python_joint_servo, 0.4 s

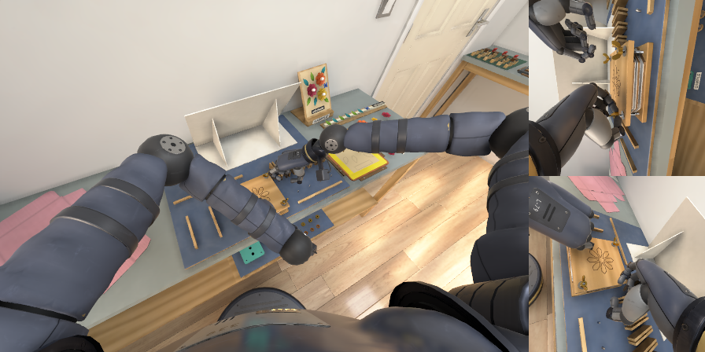R joints 91 50 -115 107 97 -30 -21, 484 -130 101, 0 0 -100, 35 94 0, 17, tips 17 25 107, 17 69 107, 6 43 74, -10 40 66, -21 39 59. L joints 80 -13 -126 105 45 -115 99, 383 4 67, 22 67 -71, -97 23 -8, 2, tips 17 -34 107, 18 -56 108, 7 -45 65, -10 -42 57, -21 -42 52. Torso joints 729. Base. Head -8 53. Camera 123 -10 632, 59 -8 -80, -13 -99 0
right.servo_j([1.582, 0.865, -2.013, 1.862, 1.686, -0.530, -0.364])
right.gripper.move(0.017)
right.move_thumb(0.017, 0.025, 0.107)
right.move_index(0.017, 0.069, 0.107)
right.move_middle(0.006, 0.043, 0.074)
right.move_ring(-0.010, 0.040, 0.066)
right.move_little(-0.021, 0.039, 0.059)
left.servo_j([1.395, -0.221, -2.192, 1.826, 0.779, -2.009, 1.729])
left.gripper.move(0.002)
left.move_thumb(0.017, -0.034, 0.107)
left.move_index(0.018, -0.056, 0.108)
left.move_middle(0.007, -0.045, 0.065)
left.move_ring(-0.010, -0.042, 0.057)
left.move_little(-0.021, -0.042, 0.052)
torso.move(0.729)
base.move(0.000, 0.000, 0.000)
head.move(-0.134, 0.931)

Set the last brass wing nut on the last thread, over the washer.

right.servo_j([1.583, 0.866, -2.013, 1.863, 1.687, -0.530, -0.364])
right.move_thumb(0.017, 0.025, 0.106)
right.move_middle(0.006, 0.043, 0.073)
right.move_little(-0.021, 0.038, 0.059)
left.servo_j([1.426, -0.305, -2.255, 1.769, 0.860, -2.006, 1.740])
left.gripper.move(0.000)
left.move_thumb(0.018, -0.037, 0.105)
left.move_index(0.020, -0.053, 0.106)
head.move(-0.131, 0.931)
